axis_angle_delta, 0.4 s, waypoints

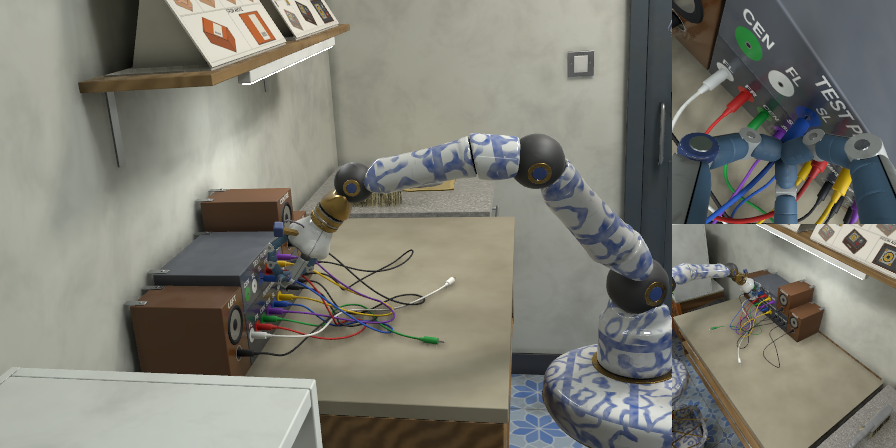R 714 204 136, 65 10 -75, 40 -89 23, 1, tips 0 -10 132, 5 3 130, -7 6 133. Base. Camera 76 1474 687, 35 -89 -30, -93 -34 -8

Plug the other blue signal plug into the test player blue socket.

position: 0.9 0.2 -0.1; gripper: 1.8; thumb: 0.0 2.2 -1.9; index: -2.2 -1.3 -2.5; middle: 2.7 -1.8 -3.2
